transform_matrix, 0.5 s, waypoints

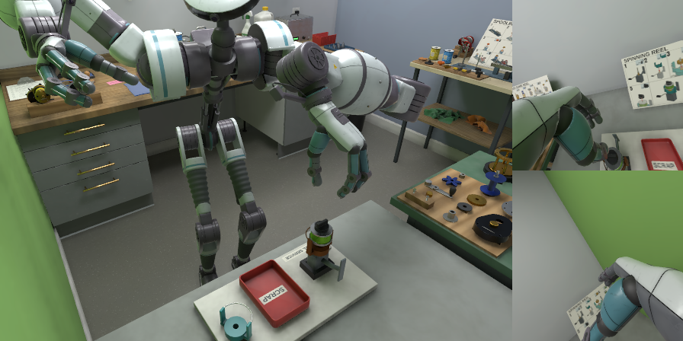R 595 -349 518, 57 73 -38, 82 -54 19, 119, tips 21 -14 152, 30 130 154, 6 130 155. L 742 48 293, 9 -12 -99, -83 -56 0, 40, tips 22 -26 153, 33 -87 154, 9 -87 154. Base. Camera 1271 -335 735, -78 31 -54, 37 93 0
right matrix: 0.073 0.818 0.570 0.595 0.422 -0.543 0.726 -0.349 0.904 0.188 -0.384 0.518; gripper: 0.119; thumb: 0.021 -0.014 0.152; index: 0.030 0.130 0.154; middle: 0.006 0.130 0.155
left matrix: 0.558 -0.825 0.086 0.742 -0.816 -0.565 -0.125 0.048 0.151 0.000 -0.988 0.293; gripper: 0.040; thumb: 0.022 -0.026 0.153; index: 0.033 -0.087 0.154; middle: 0.009 -0.087 0.154
base: 0.000 0.000 0.000

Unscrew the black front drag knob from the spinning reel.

right matrix: 0.072 0.819 0.570 0.595 0.421 -0.543 0.727 -0.349 0.904 0.188 -0.384 0.518
left matrix: 0.606 -0.795 0.000 0.734 -0.795 -0.606 0.004 0.048 -0.003 -0.003 -1.000 0.254; gripper: 0.046; thumb: 0.022 -0.025 0.153; index: 0.034 -0.091 0.155; middle: 0.009 -0.091 0.154
